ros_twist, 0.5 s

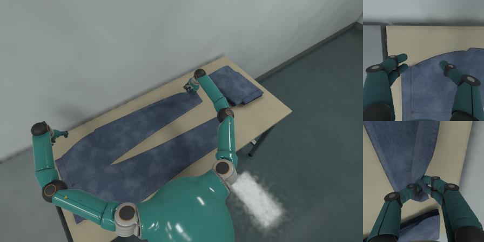R 739 -388 102, 35 6 -94, 92 14 35, 0, tips 0 -9 145, 12 5 147, -12 5 147. L 688 482 132, 34 4 -94, 12 -99 0, 65, tips 0 42 145, 12 -40 147, -12 -41 147. Base. Camera -117 115 1195, 49 -26 -83, -43 -90 3

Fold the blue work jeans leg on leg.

right_twist: {linear: {x: 0.022, y: 0.014, z: -0.001}, angular: {x: 0.00, y: -0.01, z: 0.08}}
right_gripper: {position: 0.000}
right_thumb: {thumb_x: 0.000, thumb_y: 0.000, thumb_z: 0.000}
right_index: {index_x: 0.000, index_y: 0.000, index_z: 0.000}
right_middle: {middle_x: 0.000, middle_y: 0.000, middle_z: 0.000}
left_twist: {linear: {x: 0.000, y: 0.000, z: 0.000}, angular: {x: 0.00, y: 0.00, z: 0.00}}
left_gripper: {position: 0.066}
left_thumb: {thumb_x: 0.000, thumb_y: 0.000, thumb_z: 0.000}
left_index: {index_x: 0.000, index_y: 0.000, index_z: 0.000}
left_middle: {middle_x: 0.000, middle_y: 0.000, middle_z: 0.000}
cmd_vel: {linear: {x: 0.002, y: 0.036}, angular: {z: -0.068}}
